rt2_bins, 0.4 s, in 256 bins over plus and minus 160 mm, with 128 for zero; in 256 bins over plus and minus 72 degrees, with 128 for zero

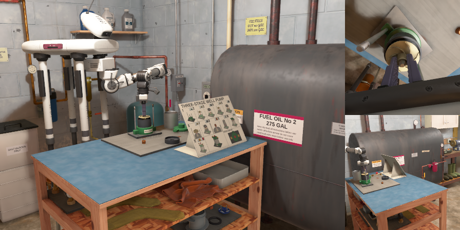R 534 -183 145, 0 1 -100, 29 -96 -1, 18. Base. Camera 1122 -1962 542, -22 95 -21, 97 22 -1

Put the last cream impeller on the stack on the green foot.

0 128 128 121 128 128 128 222 128 128 128
